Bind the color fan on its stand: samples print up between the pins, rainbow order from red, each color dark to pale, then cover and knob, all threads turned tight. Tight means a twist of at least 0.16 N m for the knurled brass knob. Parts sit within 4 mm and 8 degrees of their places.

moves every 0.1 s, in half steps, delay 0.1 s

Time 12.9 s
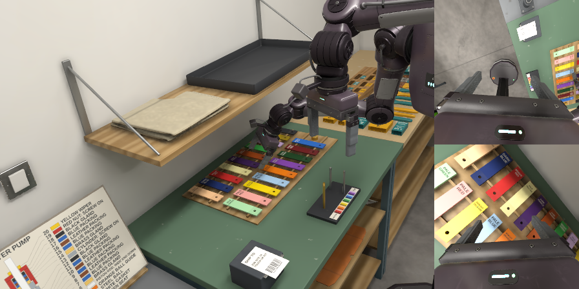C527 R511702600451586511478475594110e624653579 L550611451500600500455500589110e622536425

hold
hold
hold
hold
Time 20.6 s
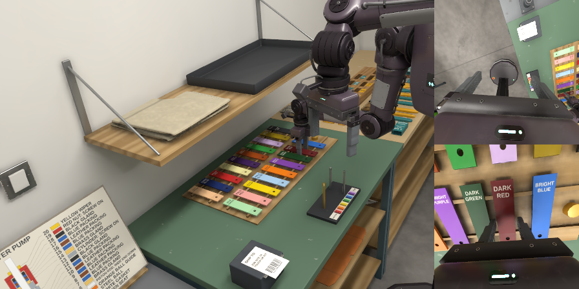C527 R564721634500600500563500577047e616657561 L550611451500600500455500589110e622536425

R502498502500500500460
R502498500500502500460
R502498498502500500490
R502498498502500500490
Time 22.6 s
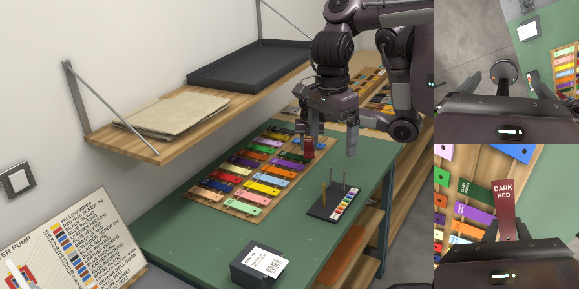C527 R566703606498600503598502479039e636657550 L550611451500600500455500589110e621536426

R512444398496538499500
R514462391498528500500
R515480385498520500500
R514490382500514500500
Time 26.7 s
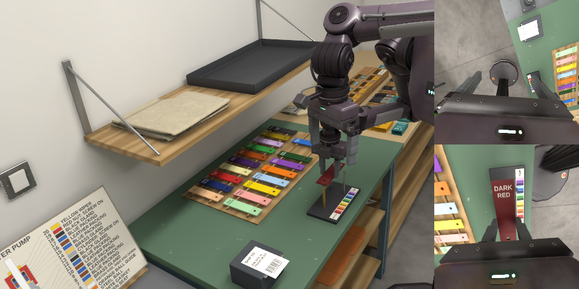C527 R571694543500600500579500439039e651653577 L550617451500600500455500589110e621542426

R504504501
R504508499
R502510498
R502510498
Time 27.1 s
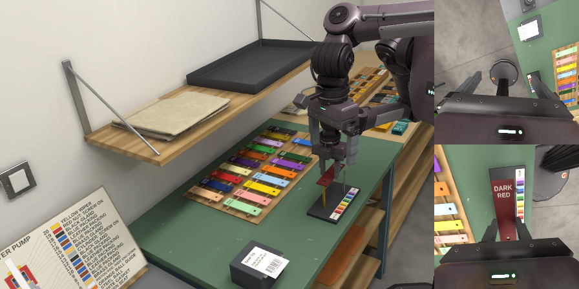C527 R571695544500600500579500439039e652653576 L550617451500600500455500589110e621542426

R502508500
R502510500
R504510499
R504508499
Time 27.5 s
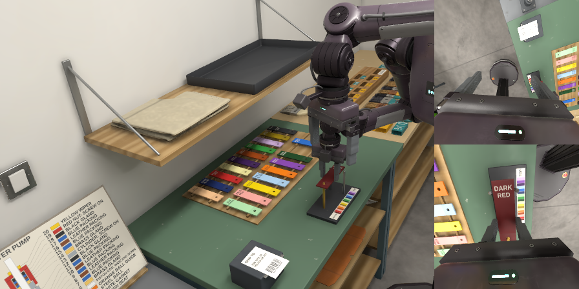C527 R571698544500600500579500439039e653653575 L550617451500600500455500589110e621542426

R502506498
hold
R502500500
hold
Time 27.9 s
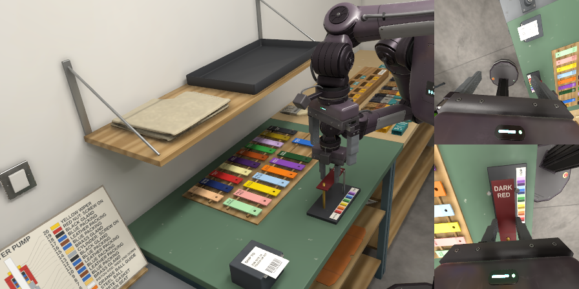C527 R571699544500600500579500439039e653654574 L550617451500600500455500589110e621542426

hold
R504516499
R502542498
R502564498
R502578500
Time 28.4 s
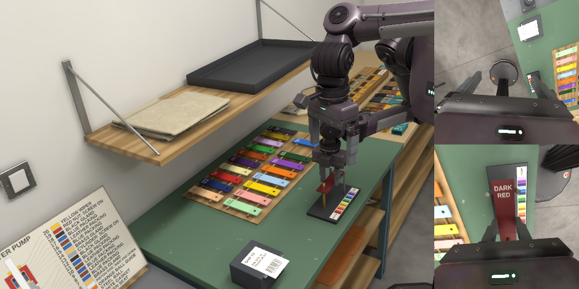C527 R571704544500600500579500439039e654654571 L550617451500600500455500589110e621542426

R502574500
R502558498
R502536500
hold
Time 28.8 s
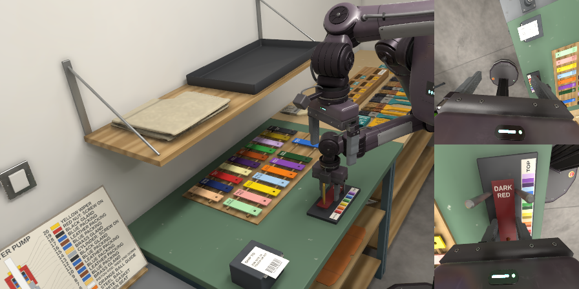C527 R571720543500600500579500439039e657655558 L550617451500600500455500589110e621542426

R504500501
hold
R502498498500500500510
R502498498500500500508
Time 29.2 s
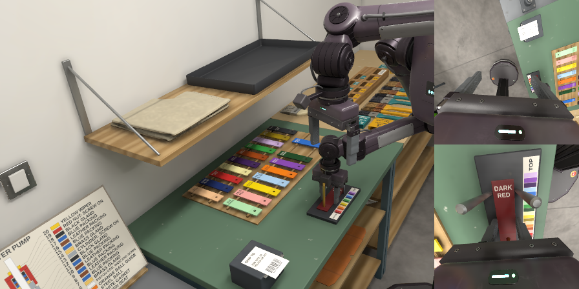C527 R571721544500600500579500439039e658655556 L550617451500600500455500589110e621542426

hold
R502500500
hold
hold
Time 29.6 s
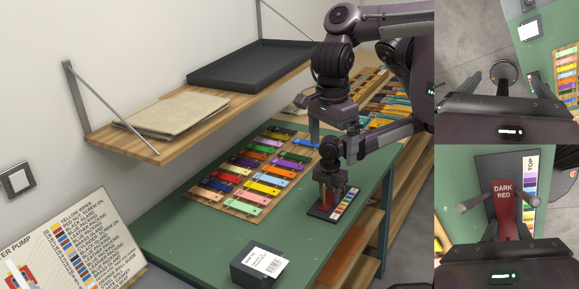C527 R571721544500600500579500439048e658655556 L550617451500600500455500589110e621542426

hold
R502482500
R502460500
R497456505
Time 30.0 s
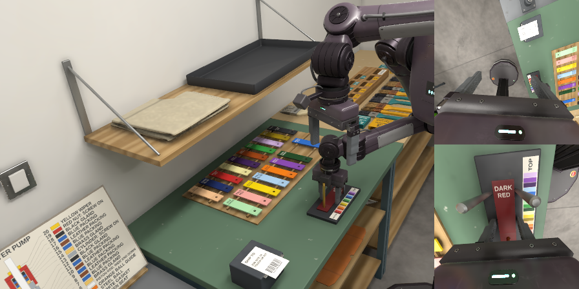C527 R571720544500600500579500439047e657655557 L550617451500600500455500589110e621542426

R485464513
R464474527
R440480545
R427484561500490498500
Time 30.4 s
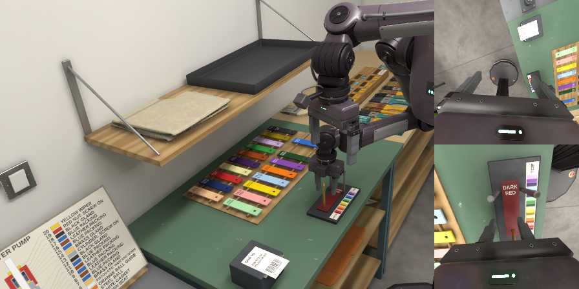C527 R567712547500600500579500439047e653657562 L550617451500600500455500589110e621542426

R420488572500476500500
R421492578500462500500
R427496577502450500500
R429496579502444502500
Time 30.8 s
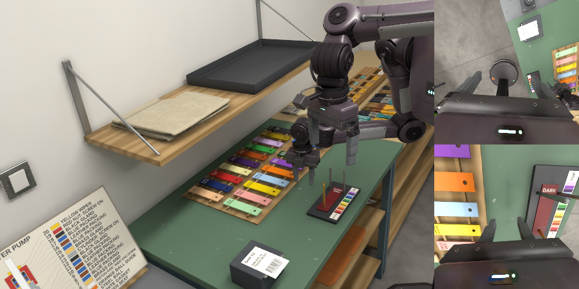C527 R549710562501600499588499453047e637662557 L550617451500600500455500589110e621542426

R431498580500442502500
R429498579500440500500
R427498579502440500500
R426496581502442502500
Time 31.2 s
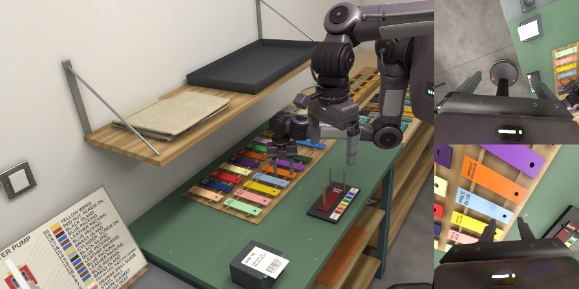C527 R533710580501600499600499496047e619664555 L550617451500600500455500589110e622542426

R428496581500442502500
R429496579500442500500
R429496579502442502500
R429496579502442502500
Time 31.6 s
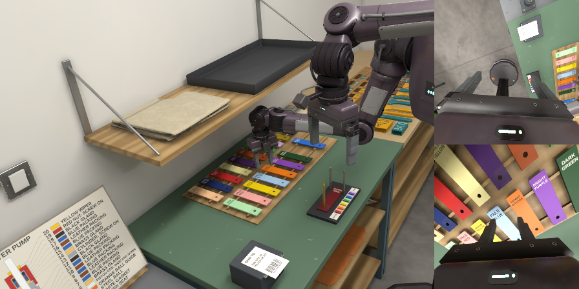C527 R517710598501600499592499539047e599659561 L550617451500600500455500589110e622541425

R431498578502444502500
R442496566502452502500
R458496549502464500500
R478496528502480500500
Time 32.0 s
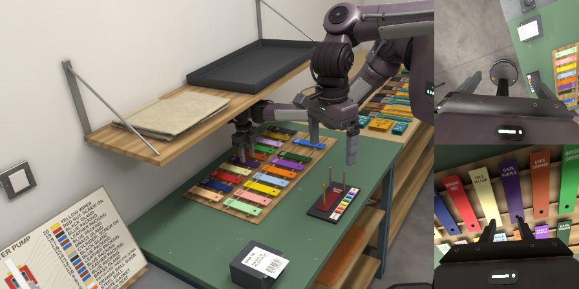C527 R501710615500600500568500573047e582647573 L550617451500600500455500589110e622541425

hold
R504496501500498502500
R504496499
hold
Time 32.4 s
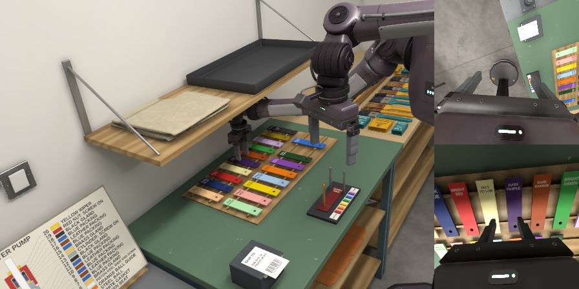C527 R498710618500600500561500580047e578643577 L550617451500600500455500589110e622541425

B503502500
B512506500
B523511500
B532515501
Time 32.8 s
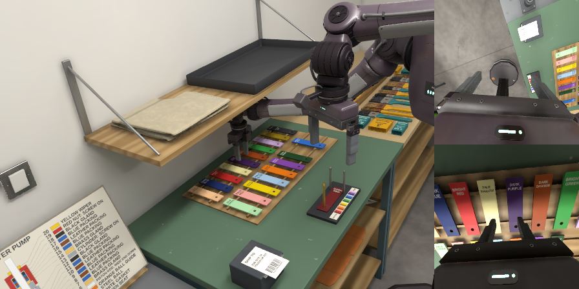C527 R497710617500600499561501579047e577643575 L549616450500600500455500589110e620541423

B537517501
B538517501
B534515500
B525512500
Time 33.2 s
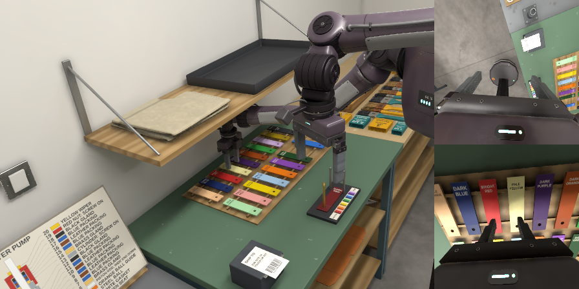C527 R485710602500600500560500580047e566643561 L537617434501600501454500589110e610542410

B513507500
hold
hold
R504498499500500500500
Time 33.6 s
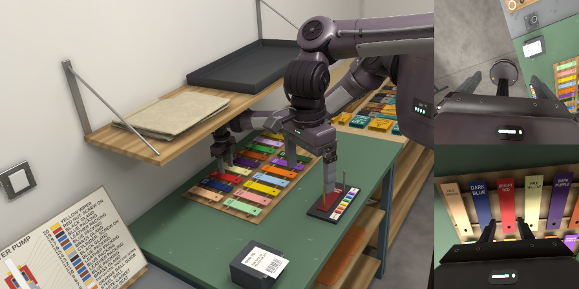C527 R481710596500600500561500580047e562643555 L533617429500600500454500589110e606541403

hold
hold
hold
hold
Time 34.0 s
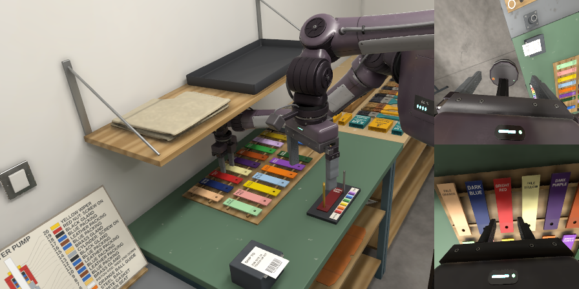C527 R481710597500600500561500580047e561643555 L534617430500600500454500589110e606542404

hold
hold
hold
R502520500
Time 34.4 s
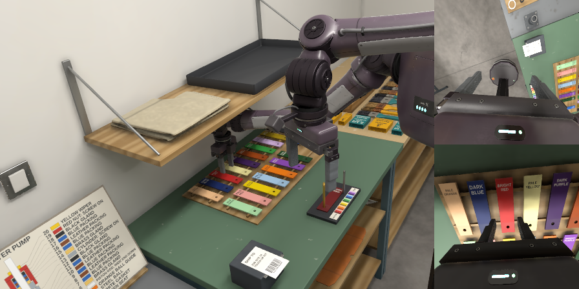C527 R481710597500600500561500580047e561643555 L534617429500600500454500589110e606541404

R500542502
R502548502
R504540501500502502500
R504522499
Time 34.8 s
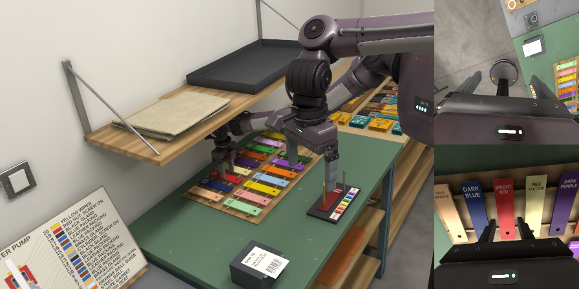C527 R481718597501600500560500580047e559640557 L533617429500600500454500589110e606541404

hold
hold
hold
hold
